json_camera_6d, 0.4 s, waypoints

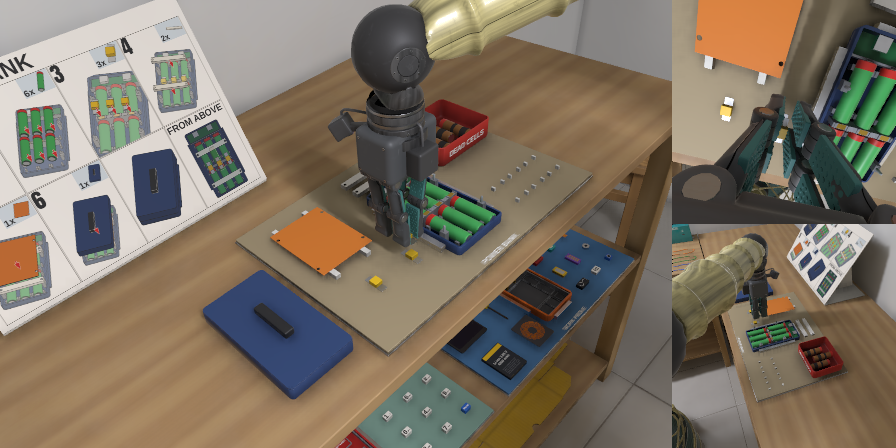R 79 -2 771, 9 76 64, 72 -49 48, 11. Camera 556, -9 -76 -64
{"arm": {"position": [0.079, -0.002, 0.771], "rotation": [-0.685, -0.420, 0.595, 0.723, -0.493, 0.484], "gripper": 0.011}}

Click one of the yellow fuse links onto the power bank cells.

{"arm": {"position": [0.123, -0.051, 0.814], "rotation": [-0.685, -0.419, 0.596, 0.723, -0.492, 0.485], "gripper": 0.000}}
